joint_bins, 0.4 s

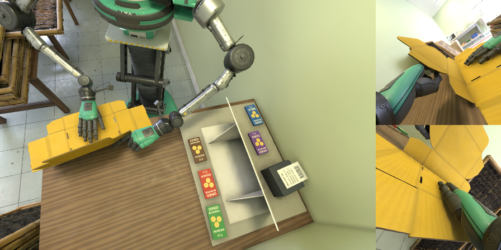R joints 29 57 -80 111 -35 -43 97, 413 -140 787, 38 11 -92, 88 25 40, 31, tips 55 104 75, 27 145 95, 4 156 99, -18 146 96, -40 123 85. L joints 60 51 -91 94 18 8 46, 512 58 897, 33 -47 -82, -47 67 -57, 0, tips 33 -78 94, 29 -110 122, 5 -40 64, -10 -37 59, -22 -37 54. Torso joints 330. Base. Camera 711 230 1606, -42 7 -91, -9 99 12

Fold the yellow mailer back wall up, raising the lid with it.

128 128 128 128 128 128 128 42 130 127 128 128 127 129 128 125 129 129 126 129 128 128 128 229 108 24 151 130 118 175 0 128 128 128 128 128 128 128 128 128 128 128 128 128 128 128 128 128 128 128
